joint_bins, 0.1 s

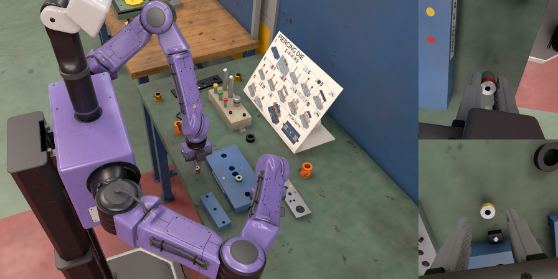R joints 86 53 80 107 -68 -94 -9, 478 -205 69, 0 0 -100, -100 -5 0, 46. L joints 131 1 36 123 -55 -35 7, 346 60 48, 0 0 -100, -100 -5 0, 19. Torso joints 811. Base. Camera 91 -775 1077, 24 66 -71, 94 -34 -1

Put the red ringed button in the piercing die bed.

128 128 128 128 128 128 128 124 126 130 130 124 131 123 125 0 128 128 128 128
